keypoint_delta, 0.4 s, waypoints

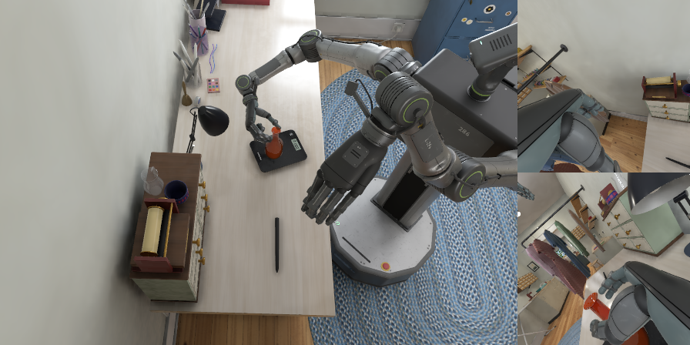R 105 1389 970, 81 26 -53, -55 0 -84, 50, tips 18 22 148, 28 90 150, 7 90 149, -12 48 79, -25 46 71. L 178 771 397, 0 100 0, 72 0 69, 114, tips 18 13 147, 25 -124 148, 5 -124 149, -15 -125 145, -33 -123 122. Camera 1549, 3 87 49, 100 -3 0

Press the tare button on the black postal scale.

R459495536501516514503504502t500500500i500500500m500500500r500500500l500500500 L499501500
